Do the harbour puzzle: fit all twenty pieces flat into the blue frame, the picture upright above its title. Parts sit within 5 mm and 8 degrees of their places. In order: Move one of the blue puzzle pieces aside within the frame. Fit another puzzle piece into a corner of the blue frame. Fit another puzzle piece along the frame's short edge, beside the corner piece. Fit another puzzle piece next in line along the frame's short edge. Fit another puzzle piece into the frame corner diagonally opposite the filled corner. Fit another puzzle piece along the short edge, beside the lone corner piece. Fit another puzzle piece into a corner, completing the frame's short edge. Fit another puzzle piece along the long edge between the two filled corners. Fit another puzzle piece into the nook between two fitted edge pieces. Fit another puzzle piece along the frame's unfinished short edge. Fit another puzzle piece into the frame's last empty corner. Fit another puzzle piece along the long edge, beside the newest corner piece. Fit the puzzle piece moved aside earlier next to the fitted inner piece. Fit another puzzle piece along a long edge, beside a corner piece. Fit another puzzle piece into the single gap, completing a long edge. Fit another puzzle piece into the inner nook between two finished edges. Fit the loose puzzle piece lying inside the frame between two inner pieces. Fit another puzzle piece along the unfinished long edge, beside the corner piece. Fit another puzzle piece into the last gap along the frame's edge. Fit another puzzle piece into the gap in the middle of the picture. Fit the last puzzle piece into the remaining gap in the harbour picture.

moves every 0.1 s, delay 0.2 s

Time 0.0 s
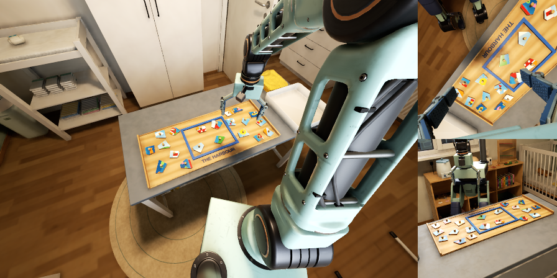C556 R538621364500600500402500518138e541503290

hold
B500500504
B502500514
B503499527
B505499540
B506499551
B507498561
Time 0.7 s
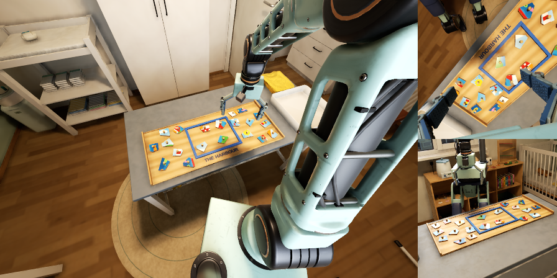C556 R538621364500600500402500519138e542503290

B508498569
B509498573
B509499575
B509499574
B508498568
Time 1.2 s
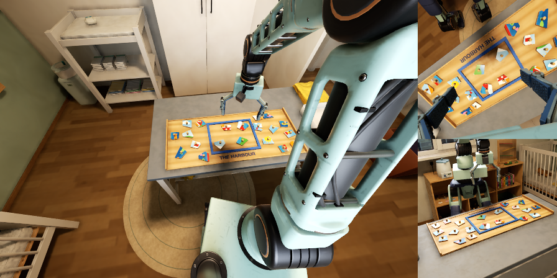C556 R538621364500600500402500518138e542503290

B507498563
B506499556
B505499545
B504499532
B503499519
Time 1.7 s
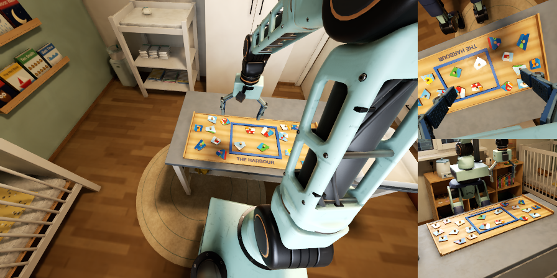C556 R538621364500600500402500518138e542503290

hold
hold
hold
hold
R500500500500500500460
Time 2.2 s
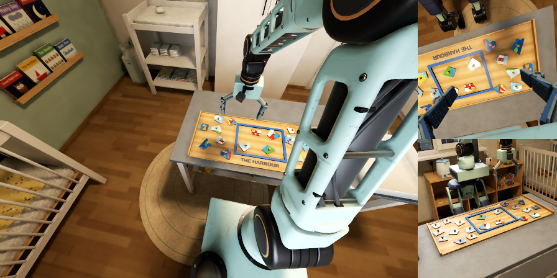C556 R538621364500600500402500519138e541503290

R500500500500500500460
R500500500500500500460
R500500500500500500460
R500500500500500500460
R500500500500500500460
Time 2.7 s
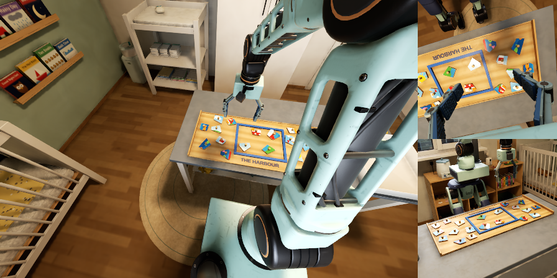C556 R538621364500600500402500519108e541503290

R500500500500500500460
R500500500500500500460
R500500500500500500467
hold
hold
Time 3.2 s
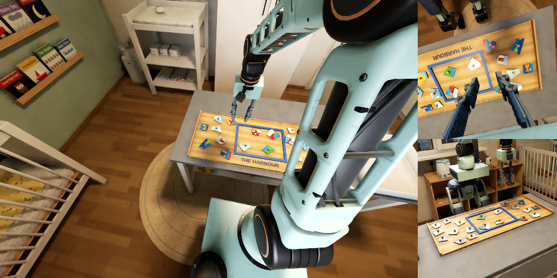C556 R538621364500600500402500519035e541503290

hold
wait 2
R502506500500499500500
R505513499500498500500
R509524498500496500500
R512534496500494500500
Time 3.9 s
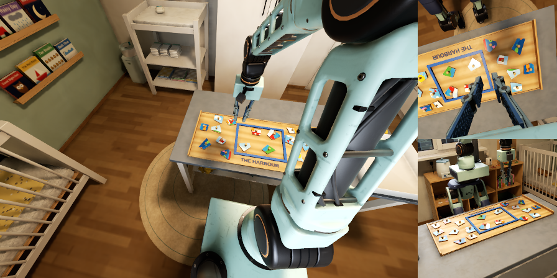C556 R539623364500600500402500518024e541504291

R516544496500492500500
R518549496500491500500
R518549496500491500500
R518549495500491500500
R516544496501492500500
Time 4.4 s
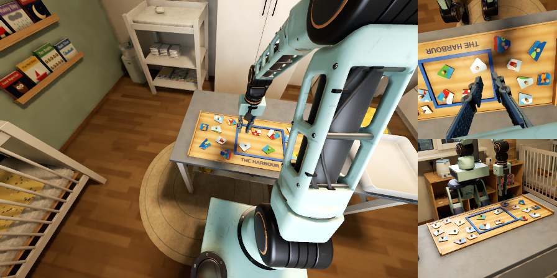C556 R547645362500600500400500504024e544509301

R514539496501493500500
R510527497501495500500
R506516498
R503507499500499500500
R501502500
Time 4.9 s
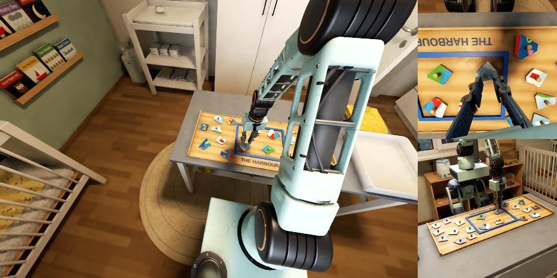C556 R554665360500600500400500492024e550519315

hold
hold
R500506500
R501512500
R501513500
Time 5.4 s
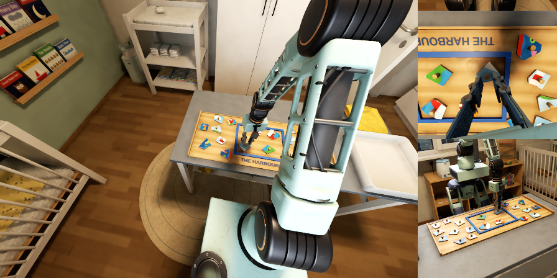C556 R554666360500600500400500491024e551520316

R500510500
R500505500
R500502500
hold
hold
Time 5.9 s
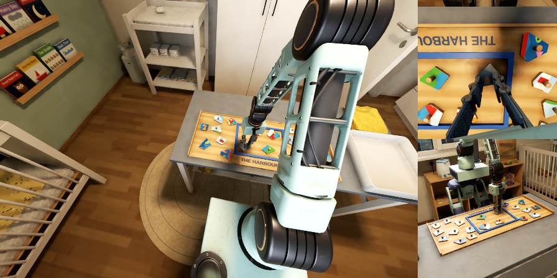C556 R555671360500600500400500491024e552524319

R500500500500500500476
hold
hold
hold
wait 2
R500496500
